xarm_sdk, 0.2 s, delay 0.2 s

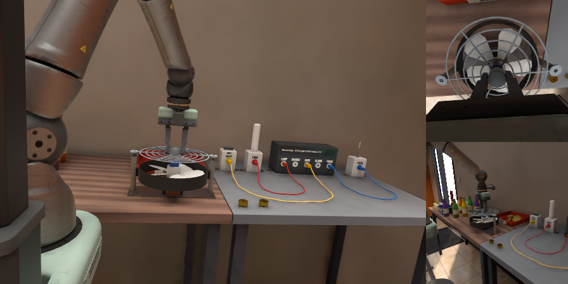R 405 -256 939, 0 0 -100, 0 -100 0, 35. Base. Camera -460 -207 1130, 97 -18 -18, -17 -98 9
arm.set_servo_cartesian([404.8, -255.7, 938.5, -179.9, -0.2, -0.3])
arm.set_gripper_position(267)
base.move(0.0, 0.0, 0.0)

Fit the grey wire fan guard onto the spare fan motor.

arm.set_servo_cartesian([404.6, -255.6, 928.2, -179.8, -0.1, -0.2])
arm.set_gripper_position(189)
base.move(0.0, 0.2, 0.0)
